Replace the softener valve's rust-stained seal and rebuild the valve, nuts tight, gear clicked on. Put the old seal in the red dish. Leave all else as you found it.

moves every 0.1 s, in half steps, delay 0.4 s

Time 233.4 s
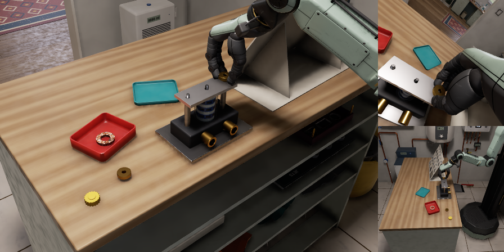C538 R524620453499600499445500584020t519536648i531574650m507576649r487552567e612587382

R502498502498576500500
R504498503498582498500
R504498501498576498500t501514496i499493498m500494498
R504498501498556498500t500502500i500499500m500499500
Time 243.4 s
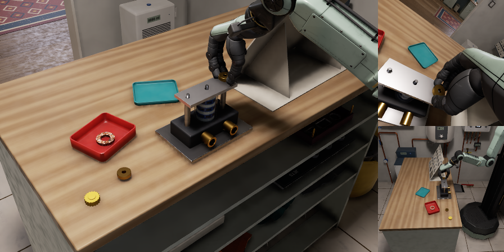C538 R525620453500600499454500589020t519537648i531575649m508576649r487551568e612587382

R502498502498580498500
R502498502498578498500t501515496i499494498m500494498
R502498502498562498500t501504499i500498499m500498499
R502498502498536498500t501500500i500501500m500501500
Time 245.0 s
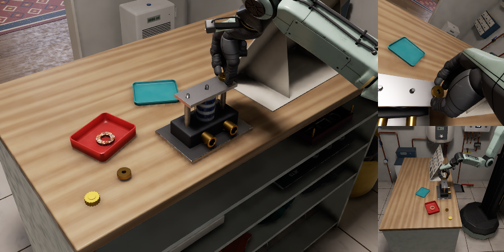C538 R525620453501600500471500596028t520532648i531579650m508579649r487551568e607586383

R500502500498436502500r500499503
R500502500498434502500t500499500i500501500r500499504
R500500500500434502500m500501500
R500500500500434502500r500500502
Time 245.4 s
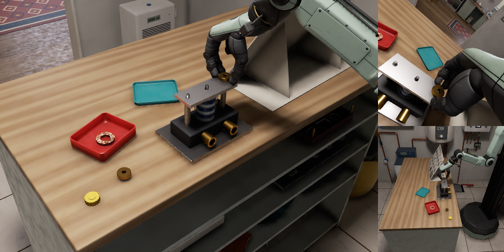C538 R525620453501600500430501571030t520532649i531580650m508580649r487550574e612587382

R500502498498432500500r500500501
R500500500498426500500r500500501
R500500500498422500500t500501500
R500500500498418500500t500505500i500497500m500496500
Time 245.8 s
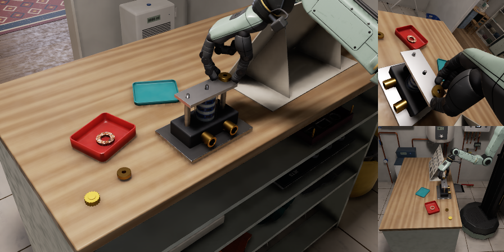C538 R525620453500600501404500529031t520531649i531581650m508581649r487548578e611586387

R500500500498414498500i500493500m500493500
R500500500498424498500t500505500i500491500m500496500
R500498498496446499500t500499500i500496500m500496500
Rt500505498i499499499m500499499
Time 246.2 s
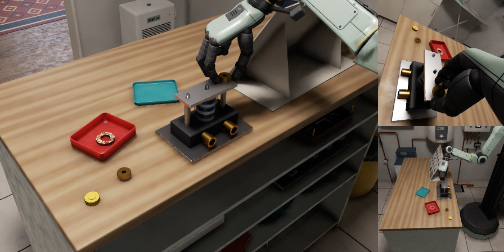C538 R525620453500600501404500473031t520532649i531581650m508581649r487548579e605583398

R502500498498508500500t501515496i498496498m500496498r500500497
R502500500500540500500t502523493i498492497m500493497r500500496
R500500498500568500500t503523493i499490497m499491497
R500498498500582500500r500500497
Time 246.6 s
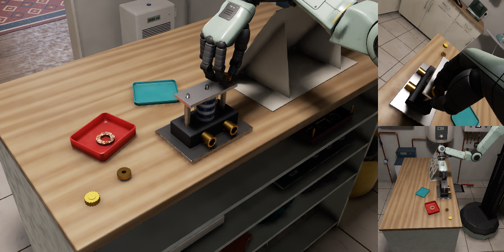C538 R524620453500600501426500433024t520534649i531576650m508576650r487548579e596576410

R500498498500584500500r500500497
R498500498502580500500i498489497r500500497
R498498498502576500500r500501497
R500498500502570500500r500501497
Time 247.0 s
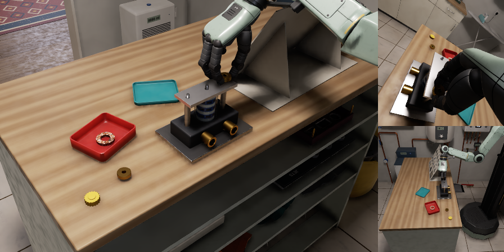C538 R525620453500600500411500454021t519537648i531576650m508576649r487549576e600579405

R498500500502568500500
R498498500502566500500r500501497
R500498500500564500500
R498500500500564500500
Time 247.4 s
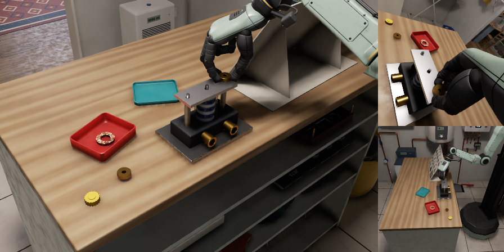C538 R525620453500600499402501520020t519537648i531576650m507575649r487549572e609585391

R498498500502564500500r500502499
R500498502502562498500
R500498502500562498500
R498498502500564500500
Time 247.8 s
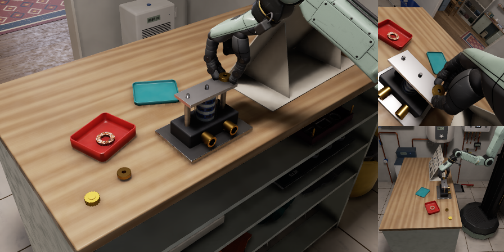C538 R525620453500600499424501565020t519536648i531576650m507575649r487550568e613587384

R500500502500568500500
R500498502500572498500
R500498502500574498500
R500500502500580498500
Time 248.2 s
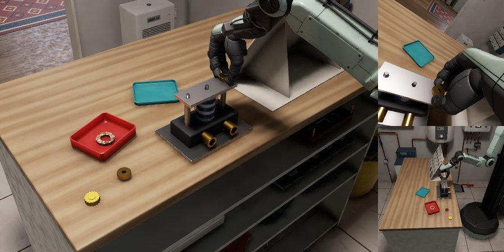C538 R525620453500600499457501590020t520536648i531576650m507574649r487552567e611587382

R500498502498582498500t502518495i499492498m500494498
R499498504498566498500t501507498i500497499m500498499
R501498504498542498500t501500500i500501500m500501500
R502498502498508498500t501500500
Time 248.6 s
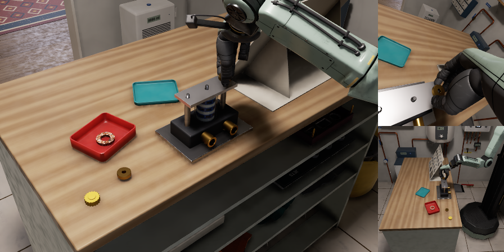C538 R525620453498600500516500599020t519536648i531576650m507574649r487552567e601585384

R502500502498480498500t501500500i500502500
R502500500500450500500m500501500
R502500500500426500500t501499499i500503500m500503500
R502500498500418500500m500503500
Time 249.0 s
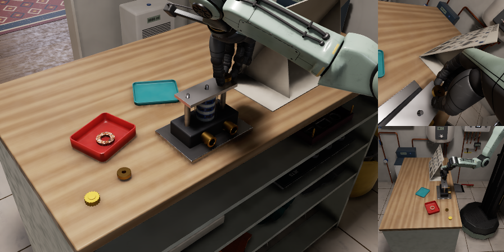C538 R524620453499600500555500584024t518533649i531576650m507576649r487552567e589580389

R502500500500422500500t500498499
R502502500500426502500t500499500
R500502500500430502500
R500502498500434502500
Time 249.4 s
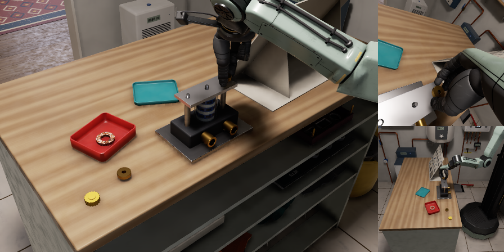C538 R524620453500600500516500599027t520532648i531579650m507577649r487552567e597583386

R502500498500436500500i500501500m500502500r500498505
R502500500500436500500r500496508
R500500500500436502500r500497508
R500500500500436502500m501501500r500499506
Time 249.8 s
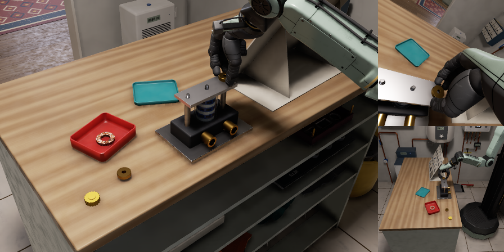C538 R524620453500600500462500592030t520531648i531580650m507579649r487552567e608587382

R500500500498436502500r500500504
R500502500498434502500r500500503
R500502500498434500500
R500500500498432500500
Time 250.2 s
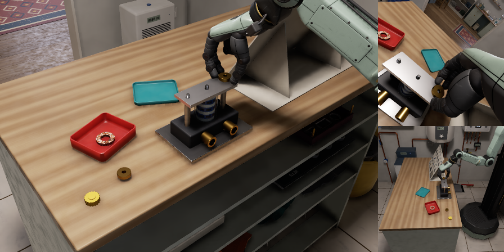C538 R525620453501600500423500564031t520531648i531581650m507581649r487548576e613587383

R500500500498428500500
R500500500498424500500t500499500
R500500500498418500500t500502500i500497500m500497500
R500500500498414500500t500506500i500496500m500494500
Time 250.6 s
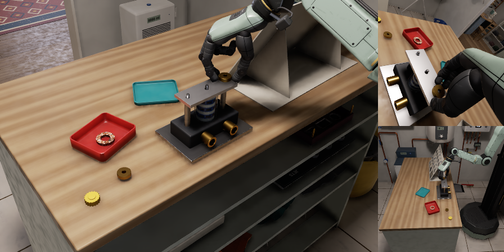C538 R525620453501600500402501519031t520531648i531581650m508581649r487548579e610586389

R500500500498422500500t500509500i500496500m500496500
R500500500498442500500t500503500i500496500m500496500
R500498500498464500500i500499500m500499500
Rt500508497i499495498m499495498r500500498
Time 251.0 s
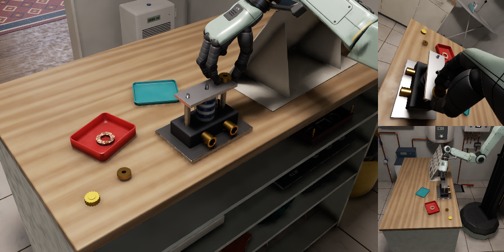C538 R525620453500600501408501460029t520532648i531579650m508579649r487548580e603581401

Rt501518494i499492497m499492496r500500496
Rt501521493i499490497m499490496
Rt501515496i499493499m500493498r500500496
R500498498500504500500t501517495i498492498m500492497r500500497
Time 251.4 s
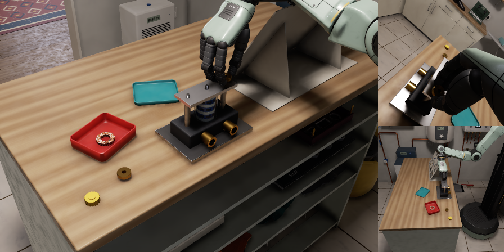C538 R524620453500600500429500429023t520535649i531577650m508577650r487548579e595575411

R500498498500516498500t501518494i498491497m500491496r500500497
R500500498500536498500t501520494i498490497m500490496r500501497
R500500500500564500500i499490497r500501497
R500498500500582500500
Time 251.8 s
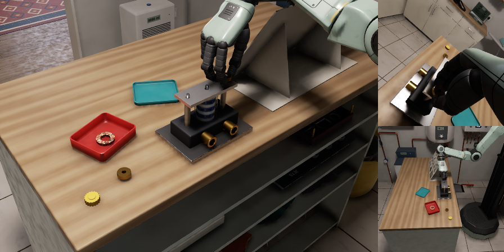C538 R525620453500600500429500430020t520537648i531576650m508575649r487549574e595575412

R500498500502582500500t502523493i498489497m500489496r500501497
R500500500502580500500t503526491i498487496m500487495
R500500500502576500500t504529489i497486495m499485494r500501498
R500500500502570500500r500502499
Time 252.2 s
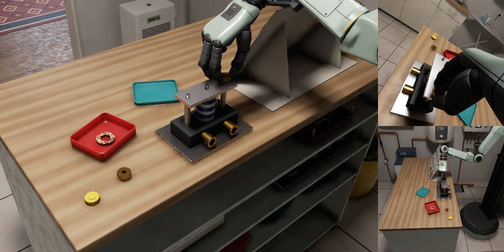C538 R525620453501600499409501459019t519537648i531575649m508575649r487550571e600579406

R500500500502566500500m499486494
R500500500502566500500
R500498500502564500500
R500498502500564500500
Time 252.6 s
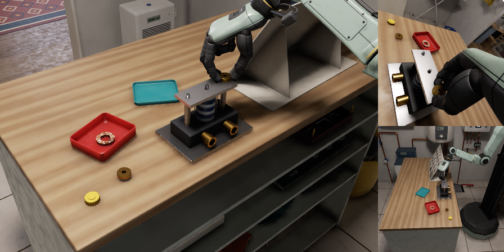C538 R525620453501600499402501518019t519537648i531575649m508575649r487551568e609585392

R500500502500564500500
R500498502502564500500
R500498502500562500500
R500500502500562500500
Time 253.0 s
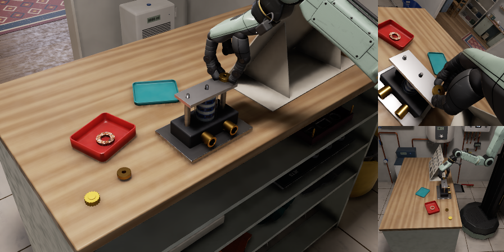C538 R525620453500600499422501562019t520537648i530575650m507574649r487552567e613587384

R500500502500568498500
R500498502500572498500
R502500502500574498500
R502500502498578498500t502529489
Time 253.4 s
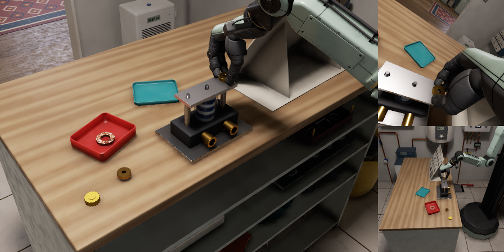C538 R525620453499600499455500589019t520537648i530575649m507574649r487552567e611587382

R502498502498582498500t501526491i498487496m500488495
R502498502498568498500t500512497i499494499m500495498
R502498502498546498500t501500500i500501500m499500500
R504498503498516500500t501500500m500501500
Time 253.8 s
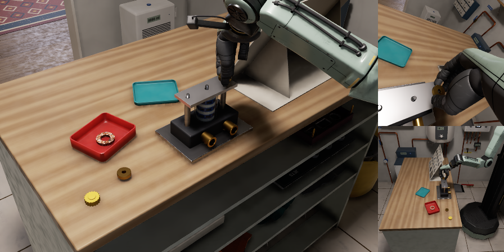C538 R524620453499600500514500599019t520537648i530575649m507574649r487552567e602585384

R504500501498486500500t501500500i500501500
R502500500498456498500i500501500m500501500
R502500500500430498500t501500499i500502500m500502500
R502502500500420500500t500499499i500503500m500504500
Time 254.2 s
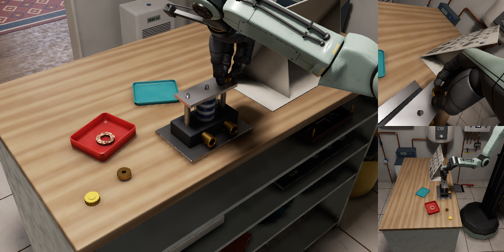C538 R524620453499600501554500584022t519535649i530576650m507575650r487552567e589580389

R502502498500422502500t499499499
R502500498500424502500m500502500
R502500500500428500500
R500502500500432500500i500501500m500501500r500498505
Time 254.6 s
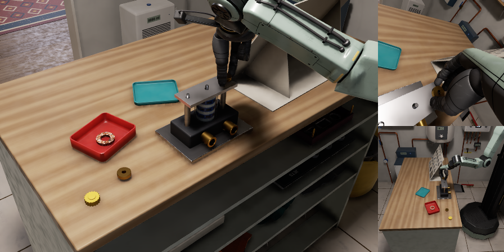C538 R524620453500600500519500598026t521532649i530577650m507577649r487552567e596583386

R500502498500434502500t499499501m501501500r500496508
R500502498500436502500i500501500r500498507
R502502500498436502500r500499504
R500500500498436502500i500501500r500500503
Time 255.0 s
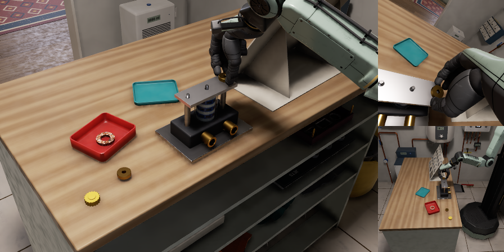C538 R525620453501600500464500593029t520532648i531579650m507580649r487552568e608587382

R500500500500436502500r500499503
R500500500500436502500m500501500r500500503
R500500500498434500500r500500502
R500500500498432500500
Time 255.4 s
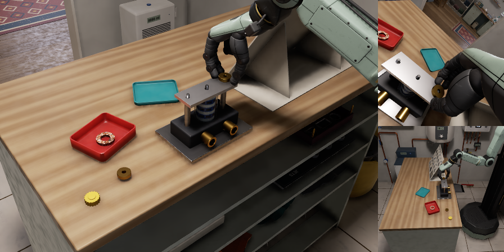C538 R525620453501600500428501570031t519531649i531580650m508580650r487549576e612587383

R500500500498428500500
R500500500498424500500
R500500500498420500500t500504500i500498500m500497500
R500500500498416500500t500506500i500494500m500494500
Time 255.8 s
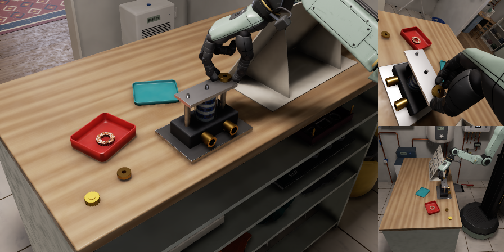C538 R525620453501600500402501521032t519531649i531581650m508581650r487549579e611586388

R500500500498418500500i500496500m500496500
R500500500498436500500t500505500i500496500m500495500
R500500500498464500500t500507498m500498499
R500500498498496500500t501518494i499492497m500493497r500500497
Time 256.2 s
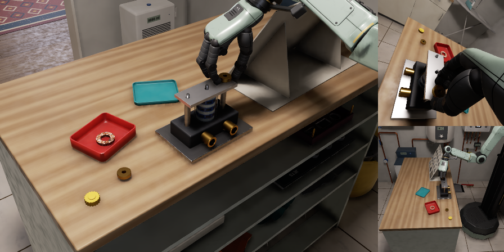C538 R525620453501600501404501472030t519532649i530581650m508581650r487549579e604582400

R500500498498526498500t502529489i498486495m499488494r500500496
R500500498498558498500t503531488i498485495m499487494
R500498498500580500500m499486495r500500497
R500498498502584500500t504530489r500500497
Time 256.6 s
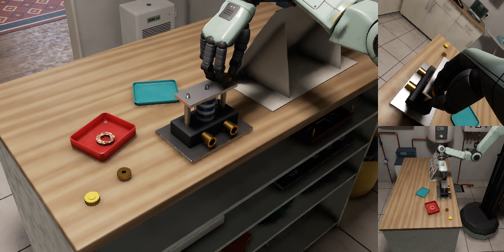C538 R524620453500600501427500432023t520535649i531577650m508576650r487549579e596576411

R498498498502582500500r500500497
R498498498502578500500r500501497
R500498500502574502500r500501497
R498498500502570502500
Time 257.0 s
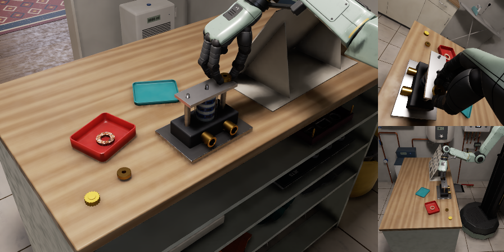C538 R525620453501600499407501464020t519537648i531576649m508576649r487549575e602581403

R498498500502568500500r500501497
R498498500500564500500
R498498502500564500500
R498498502502564500500r500501499
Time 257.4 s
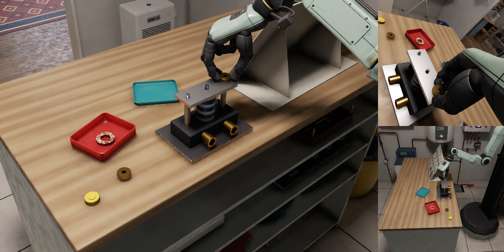C538 R525620453500600499404500529020t519537648i531576650m508575650r487550571e610586390

R500498502502564498500
R500498502500564498500
R499498504500560500500t507530488m499485493
R501498504502548500500
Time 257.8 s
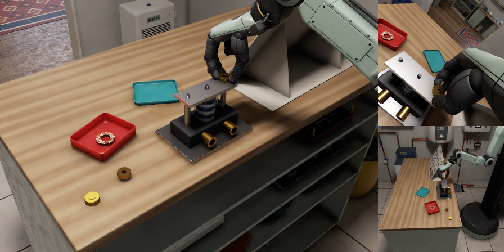C538 R525620453500600499429501571020t518537648i531575649m508575650r487551568e613587383

R504498503500532498500t510531489
R503498505500516498500
hold
hold
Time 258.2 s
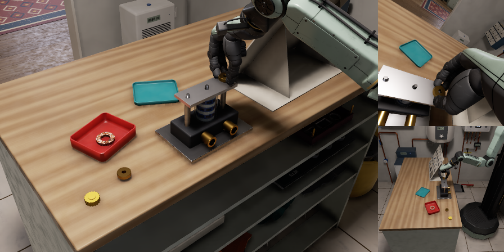C538 R524620453499600499467500594018t515537648i531573649m508576650r487551568e610587382

R503498505500532500500t511530489
R503498505500564500500
R503498505500568498500
R503498505500542498500
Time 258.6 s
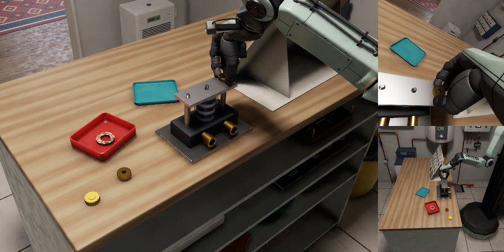C538 R524620452500600500477500597018t516538648i532573649m507576649r487551568e607586382

Rt513530489
hold
hold
R506498503t510522493i497492497m500490496
